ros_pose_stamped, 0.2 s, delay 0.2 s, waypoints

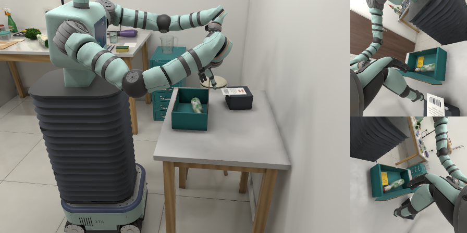R 555 -223 984, 25 13 -96, -46 89 0, 65, tips 12 0 104, 18 78 105, 3 78 105. L 593 95 983, 21 -18 -96, 65 76 0, 69, tips 13 1 105, 17 -80 106, 4 -80 105. Base. Camera 445 -1207 1420, -2 86 -51, 100 1 -1
right_pose: {position: {x: 0.5553, y: -0.2228, z: 0.9840}, orientation: {x: -0.235, y: 0.962, z: 0.033, w: 0.136}}
right_gripper: {position: 0.0653}
right_thumb: {thumb_x: 0.0124, thumb_y: 0.0001, thumb_z: 0.1043}
right_index: {index_x: 0.0182, index_y: 0.0777, index_z: 0.1053}
right_middle: {middle_x: 0.0034, middle_y: 0.0784, middle_z: 0.1051}
left_pose: {position: {x: 0.5930, y: 0.0948, z: 0.9832}, orientation: {x: 0.345, y: 0.928, z: -0.048, w: 0.130}}
left_gripper: {position: 0.0687}
left_thumb: {thumb_x: 0.0126, thumb_y: 0.0012, thumb_z: 0.1045}
left_index: {index_x: 0.0175, index_y: -0.0801, index_z: 0.1057}
left_middle: {middle_x: 0.0038, middle_y: -0.0799, middle_z: 0.1050}
base: {forward: 0.0000, left: 0.0000, turn_left: 0.000}

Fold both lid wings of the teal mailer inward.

right_pose: {position: {x: 0.5558, y: -0.2228, z: 0.9441}, orientation: {x: -0.231, y: 0.963, z: 0.032, w: 0.134}}
right_gripper: {position: 0.0490}
right_thumb: {thumb_x: 0.0125, thumb_y: 0.0095, thumb_z: 0.1042}
right_index: {index_x: 0.0181, index_y: 0.0698, index_z: 0.1052}
right_middle: {middle_x: 0.0034, middle_y: 0.0705, middle_z: 0.1051}
left_pose: {position: {x: 0.5934, y: 0.0949, z: 0.9445}, orientation: {x: 0.341, y: 0.930, z: -0.048, w: 0.129}}
left_gripper: {position: 0.0547}
left_thumb: {thumb_x: 0.0127, thumb_y: -0.0068, thumb_z: 0.1044}
left_index: {index_x: 0.0174, index_y: -0.0746, index_z: 0.1056}
left_middle: {middle_x: 0.0038, middle_y: -0.0719, middle_z: 0.1050}
base: {forward: 0.0002, left: 0.0002, turn_left: -0.001}
